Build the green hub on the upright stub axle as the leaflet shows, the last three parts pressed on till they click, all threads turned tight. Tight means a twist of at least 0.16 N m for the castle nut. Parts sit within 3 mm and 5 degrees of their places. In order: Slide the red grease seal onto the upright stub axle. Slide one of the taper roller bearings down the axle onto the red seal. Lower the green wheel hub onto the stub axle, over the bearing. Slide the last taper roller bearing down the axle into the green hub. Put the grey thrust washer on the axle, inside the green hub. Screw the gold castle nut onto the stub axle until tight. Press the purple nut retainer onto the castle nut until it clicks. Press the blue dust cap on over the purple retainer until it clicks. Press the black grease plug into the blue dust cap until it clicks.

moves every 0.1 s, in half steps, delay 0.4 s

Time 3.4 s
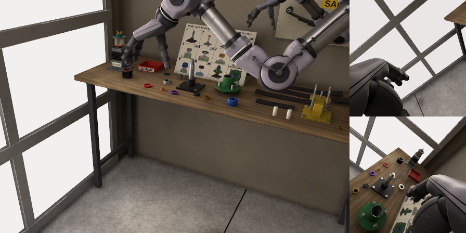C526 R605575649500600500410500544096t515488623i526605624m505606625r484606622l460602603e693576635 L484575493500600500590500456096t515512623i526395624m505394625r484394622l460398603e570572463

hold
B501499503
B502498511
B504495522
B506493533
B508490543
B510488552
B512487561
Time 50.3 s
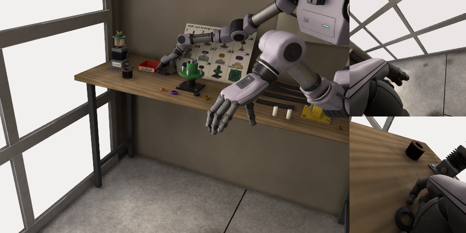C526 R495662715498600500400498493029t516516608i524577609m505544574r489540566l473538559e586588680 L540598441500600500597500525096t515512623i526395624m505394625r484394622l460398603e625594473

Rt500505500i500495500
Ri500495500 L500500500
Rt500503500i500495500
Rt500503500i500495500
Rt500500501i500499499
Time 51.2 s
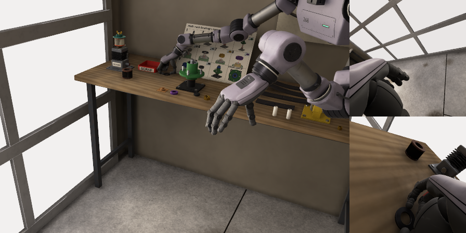C526 R495662715498600500400498493019t515522608i523568610m505544574r489540566l473538559e586588680 L540598441500600500597500525096t515512623i526395624m505394625r484394622l460398603e625594473

R500488500500498500500i500495499m500500497l500500498
R500476500500494500500t501504499m500500497r500500497l500500498
R500466496500490500500t500504499m500500497r500500497l500500498
R499450480500484500500i500496499m500500497r500501497l500501498
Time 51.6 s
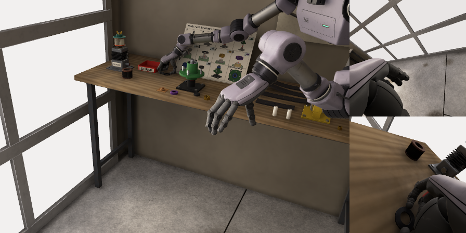C526 R496662715498600500400498493018t516523608i523568609m505544570r489540562l473538556e587588680 L540598441500600500597500525096t515512623i526395624m505394625r484394622l460398603e625594473

R497440458500476500500t500503500i500497500l500501498
R497436434500470500500t500498501i500501501m500500501r500500501l500500501
R496438420498468498500t500501501i500498501m500500509r500499508l500499506
R496436414498466498500t500503501i500496501
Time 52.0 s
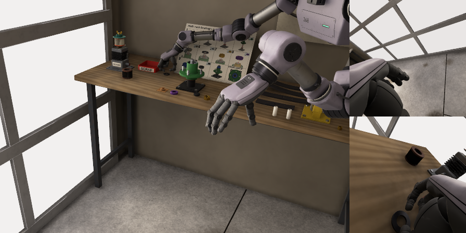C526 R495655713498600500401498486012t516526607i522564608m505544566r488541558l473538554e591587684 L540598441500600500597500525096t515512623i526395624m505394625r484394622l460398603e625594473

R496454440498476500500t500504500l500500504
Rt500505500i500495500
Ri500495500
Rt500503500i500495500
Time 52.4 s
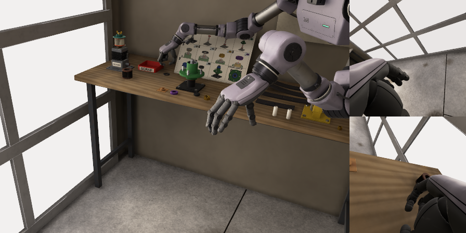C526 R495641697499600500407499463010t516528608i522561610m505543573r489540564l473537558e595587688 L540598441500600500597500525096t515512623i526395624m505394625r484394622l460398603e625594473

Rt500503500i500495500
R500500500500500500500t500504500i500495500
Rt500504500
R500502502t500501500i501506500
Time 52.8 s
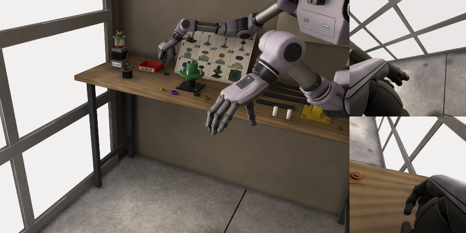C526 R494638694499600499409498459002t516532608i522555610m505544574r489540566l473538559e595587689 L540598441500600500597500525096t515512623i526395624m505394625r484394622l460398603e625594473

R501510510500506500500t500496500i501510500
R500522524500512500500t499492500i501512500
R501544544500520500500t499490500i501511500
R502558560500528500500t500489501i501511500
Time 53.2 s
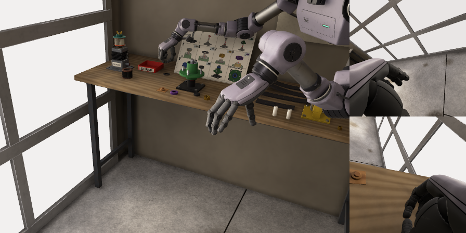C526 R494639694499600499409498459000t516536609i521552610m505544574r489540566l473538559e595586689 L540598441500600500597500525096t515512623i526395624m505394625r484394622l460398603e625594473

R503564568500532500500t500489500i501511500
R501562568502532502500t500490500i501509500
R500548550502526502500
R500530532502516500500
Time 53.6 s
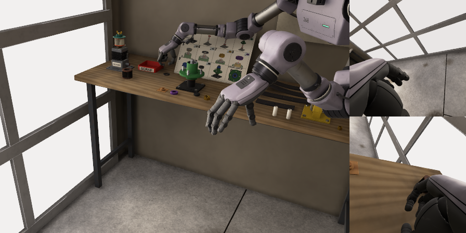C526 R495647703499600499404499473015t515525609i523568610m505544574r489540566l473538559e594588687 L540598441500600500597500525096t515512623i526395624m505394625r484394622l460398603e625594473

R501516518502508500500
hold
hold
hold
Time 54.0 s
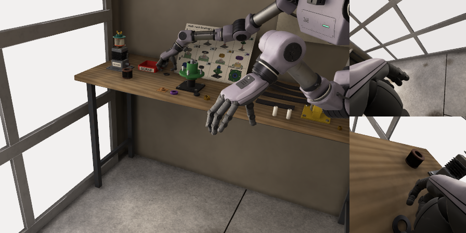C526 R495658714498600499400498492029t515516609i524576610m505544574r489540566l473538559e589588682 L540598441500600500597500525096t515512623i526395624m505394625r484394622l460398603e625594473

R500510500
R500520500
R500520500
R500516500
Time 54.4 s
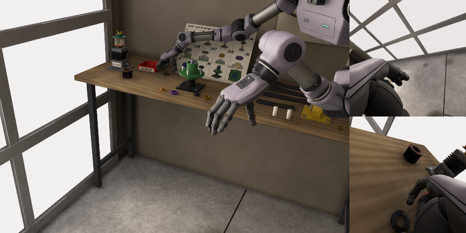C526 R495658715498600500400498493030t515516609i524577610m505544574r489540566l473538559e589588682 L540598441500600500597500525096t515512623i526395624m505394625r484394622l460398603e625594473

R500508498
hold
hold
Rt501501500i500498500
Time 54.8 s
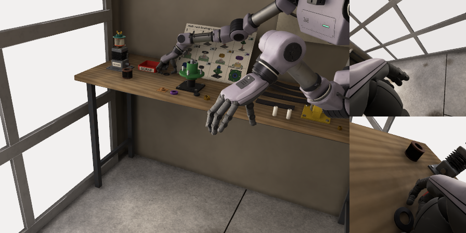C526 R495662715498600500400498493030t515515608i524577610m505544574r489540566l473538559e586587680 L540598441500600500597500525096t515512623i526395624m505394625r484394622l460398603e625594473

Rt500505500i499495500
hold
Rt500505500i499495500
Rt500504500i499495500
R500502500i499495500
Rt500503500i499495500
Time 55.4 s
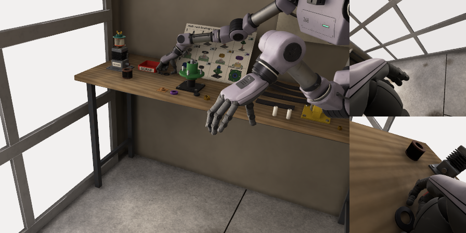C526 R495662715498600500400498493025t515518608i523573610m505544574r489540566l473538559e585587680 L540598441500600500597500525096t515512623i526395624m505394625r484394622l460398603e625594473

Rt500499500i500499500
Rt501501500i500498499m500500498r500500499l500500499
Rt501503499i500497498m500500497r500500497l500500497
Rt501504499i500496498m500500497
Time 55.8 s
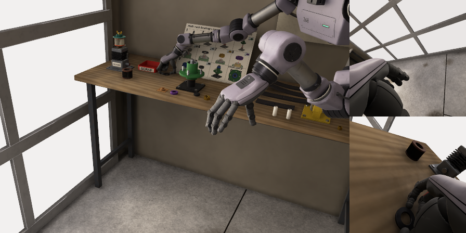C526 R495662715498600500400498493019t515522608i523568610m505544574r489540566l473538559e585587680 L540598441500600500597500525096t515512623i526395624m505394625r484394622l460398603e625594473

R502496500i500495499m500500497r500500497l500500498
R500490500m500500497r500500497l500500498
R500480502500498500500m500500497l500500498
R498466498500492500500t500503499m500500497r500500497l500500498
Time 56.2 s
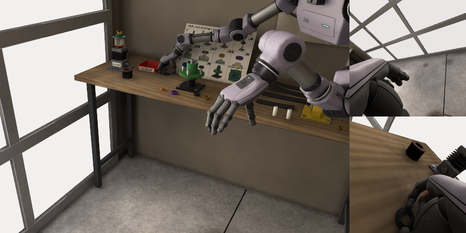C526 R495662715498600500400498493018t516523608i523568609m505544572r489540563l473538557e585587680 L540598441500600500597500525096t515512623i526395624m505394625r484394622l460398603e625594473

R499452482500484500500
R497440462500476500500m500500497r500501498l500501498
R498436438500470500500
R497434422498468500500
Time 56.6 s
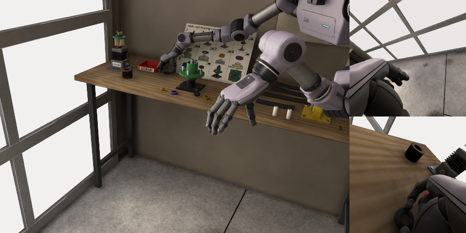C526 R495658715498600500401498490017t516523608i523567610m505544568r489540560l473538555e588587682 L540598441500600500597500525096t515512623i526395624m505394625r484394622l460398603e625594473

R498436414498468500500
R496436414498468500500
R496436414498466500500
R494436414498466500500
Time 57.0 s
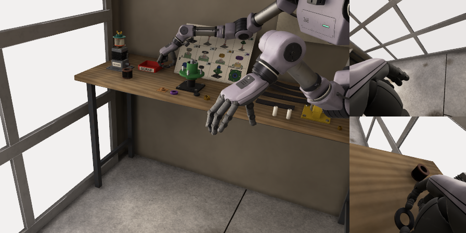C526 R494645703498600500405498470017t516523608i523567610m505544565r488541558l473539553e595587688 L540598441500600500597500525096t515512623i526395624m505394625r484394622l460398603e625594473

R494436414498468498500
R494440420498470498500
R496454440500476500500
R497470462500484500500
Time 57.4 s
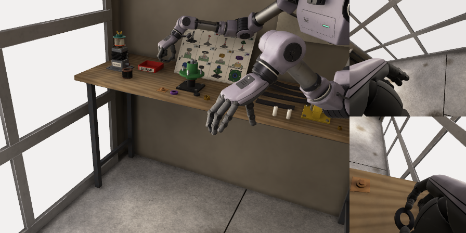C526 R494631684498600500415498448017t516523608i523567610m505544565r488541558l473539553e594586688 L540598441500600500597500525096t515512623i526395624m505394625r484394622l460398603e625594473

R499486482
R500496494
R500500500
hold
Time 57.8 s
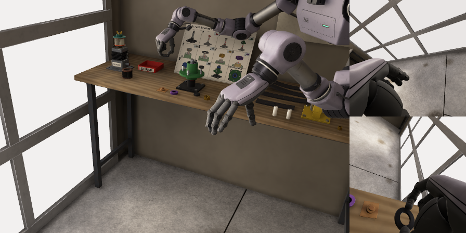C526 R493621671498600499425498433017t516523608i523567610m505544565r488541558l473539553e590587684 L540598441500600500597500525096t515512623i526395624m505394625r484394622l460398603e625594473

B500501499
B496508495
B489521486
B483534477
B478544471
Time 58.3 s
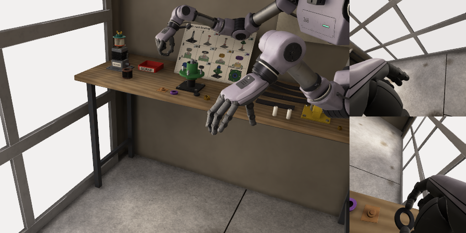C526 R493620670499600499426498433017t516523608i523567610m505544565r488541558l473539553e589587684 L540598441500600500597500524096t515512623i526395624m505394625r484394622l460398603e625594473

B477548469
B478545470
B482537475
B488525483
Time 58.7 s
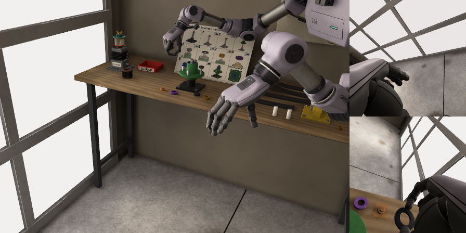C526 R508620669499600499422498438017t516523608i523567610m505544565r488541558l473539553e605587676 L541598437500600500598500519096t515512623i526395624m505394625r484394622l460398603e628594464

hold
hold
hold
hold
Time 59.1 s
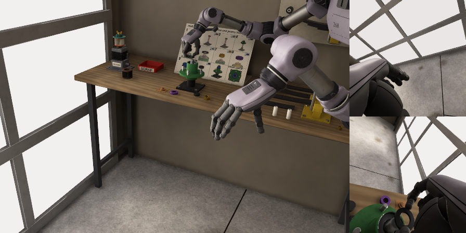C526 R528621665499600499417498444017t516523608i523567610m505544565r488541558l473539553e625587666 L543598431500600500599500511096t515512623i526395624m505394625r484394622l460398603e631594452

hold
hold
hold
hold
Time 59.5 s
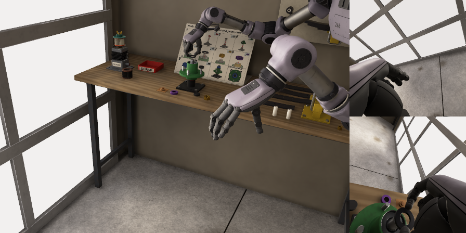C526 R527620666498600499417498444017t516523608i523567610m505544565r488541558l473539553e624587666 L542598432500600500599500511096t515512623i526395624m505394625r484394622l460398603e631594453

hold
R502508500
R502516498t499503499i500495498m500501499r500501499l500501499
R502518498
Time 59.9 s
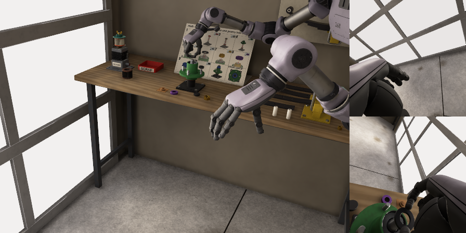C526 R527620666498600499417498444017t516523608i523567610m505544565r488541558l473539553e624587666 L542598432500600500599500511096t515512623i526395624m505394625r484394622l460398603e631594452

R500516498
R500516500
R500520500
R502520500
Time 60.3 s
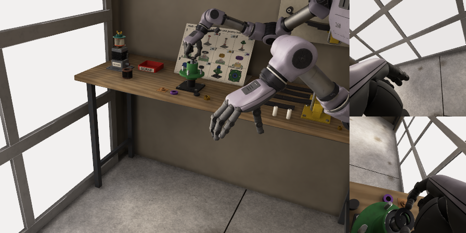C526 R527623666499600499417498444018t515523609i523567610m505545564r488542557l472540552e625588665 L542598432500600500599500511096t515512623i526395624m505394625r484394622l460398603e631594452

R500514500
R500508500
hold
hold
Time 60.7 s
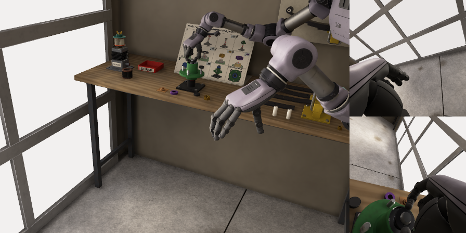C526 R527627665499600499417498444018t515523609i523567610m505545564r488542557l472540552e625589664 L542598432500600500599500511096t515512623i526395624m505394625r484394622l460398603e631594452

hold
R500500500t500501500i500497499
Rt501500500i500499500
Rt500499500i500501500
R500496500
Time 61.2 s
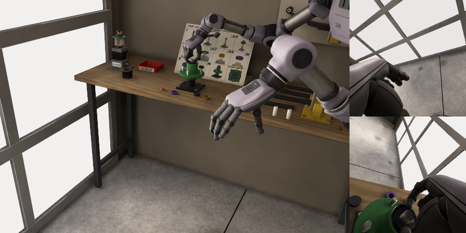C526 R527628666499600499417498444017t514524609i523567610m505545564r488542557l472540552e625589664 L542598432500600500599500511096t515512623i526395624m505394625r484394622l460398603e631594452

R500482500500498500500t500498500i500502500
R502464498500494500500t500497500i500505500m500499503r500499503l500499502
R509444483500490500500t501494500i501507500m500499506r500499505l500499504
R518434465500488500500i501506500m500499507r500499505l500499505
R532462438500486498500m500500506r500499505l500499505
